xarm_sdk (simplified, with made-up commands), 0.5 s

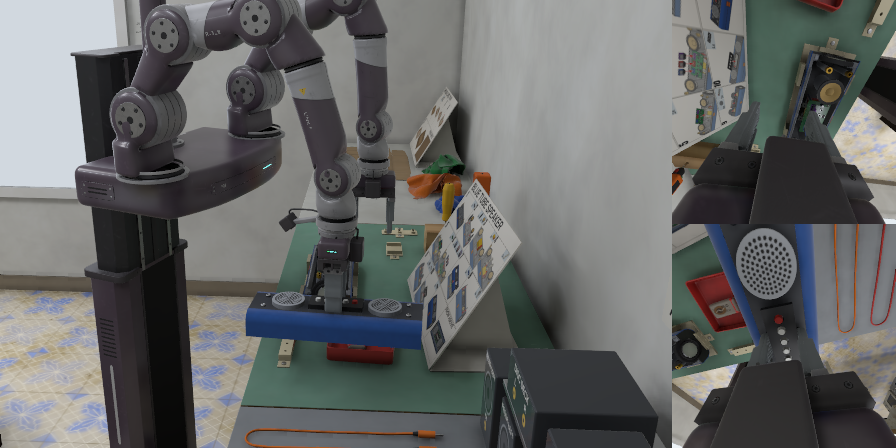R 414 -166 176, 0 0 -100, 25 -97 0, 38. L 349 186 188, 0 0 -100, -94 -35 0, 66. Base. Camera 844 -1172 697, -37 87 -33, 92 40 1
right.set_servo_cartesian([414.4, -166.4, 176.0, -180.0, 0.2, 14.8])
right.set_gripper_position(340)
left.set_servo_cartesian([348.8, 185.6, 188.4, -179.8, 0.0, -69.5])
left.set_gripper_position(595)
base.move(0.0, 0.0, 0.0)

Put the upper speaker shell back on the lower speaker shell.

right.set_servo_cartesian([414.4, -166.5, 177.2, -180.0, 0.2, 14.7])
right.set_gripper_position(250)
left.set_servo_cartesian([348.8, 185.4, 188.4, -179.8, -0.1, -69.5])
base.move(-5.7, 8.5, 0.0)
